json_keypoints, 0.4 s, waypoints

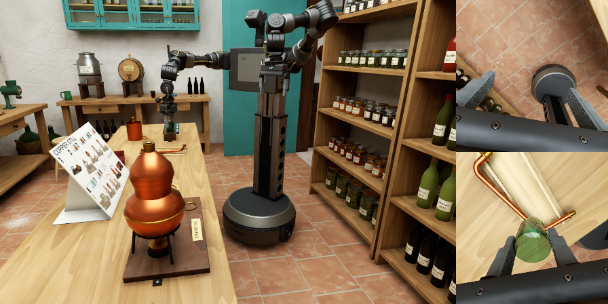R 634 -204 174, 1 0 -100, -94 -33 -1, 48. L 498 390 387, 0 0 -100, 0 -100 0, 110. Base. Camera 1595 1070 542, -71 -62 -33, -65 76 -1
{"right": {"points": [633.0, -203.6, 294.1, 666.3, -192.8, 174.3, 601.6, -215.2, 173.9]}, "left": {"points": [498.3, 390.0, 506.9, 498.3, 325.0, 386.9, 498.3, 455.0, 386.9]}, "base": [0.0, 0.0, 0.000]}

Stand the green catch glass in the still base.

{"right": {"points": [632.9, -203.8, 294.4, 664.0, -193.7, 174.6, 603.7, -214.7, 174.2]}, "left": {"points": [498.2, 390.1, 506.9, 498.2, 325.1, 386.9, 498.2, 455.1, 386.9]}, "base": [9.1, 0.1, 0.016]}
